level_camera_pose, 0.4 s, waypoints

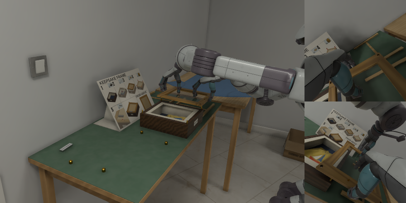R 329 498 1492, -15 99 7, -87 -17 47, 75, tips 21 10 153, 30 105 155, 5 106 154. L 144 495 1600, 11 99 -6, 87 -12 -48, 76, tips 21 -10 153, 30 -106 155, 6 -106 154. Base. Camera 637, 1 34 94, 100 -3 0
R582625623485599507413483547075t500500500i500500500m500500500 L536624650511599494587488452076t500500500i500500500m500500500 B500500500

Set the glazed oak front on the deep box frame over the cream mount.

R582624624484598508414482547060t501521498 L537624650511599494587487452060i499510499m500511498 B497567500
